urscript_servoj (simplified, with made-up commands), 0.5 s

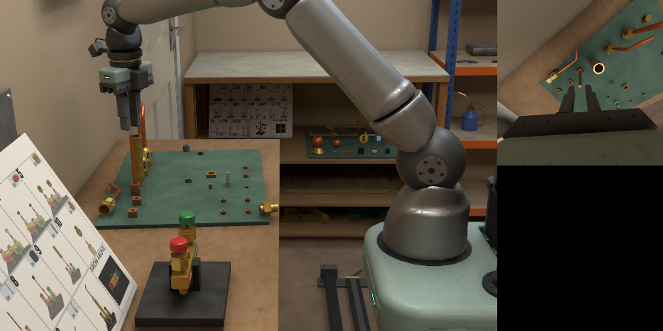R joints 10 37 -19 70 12 75 1, 609 -219 170, 0 0 -100, -49 -87 0, 20. Torso joints 477. Base. Camera 291 1065 549, 5 -94 -35, -100 -5 -2
servoj([0.1762, 0.6420, -0.3262, 1.2190, 0.2016, 1.3098, 0.0197])
rq_move(208)
set_torso([0.477])
set_base([0.000, 0.000, 0.0000])

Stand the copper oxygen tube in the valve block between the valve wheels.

servoj([0.1738, 0.6518, -0.3233, 1.2460, 0.2030, 1.2717, 0.0198])
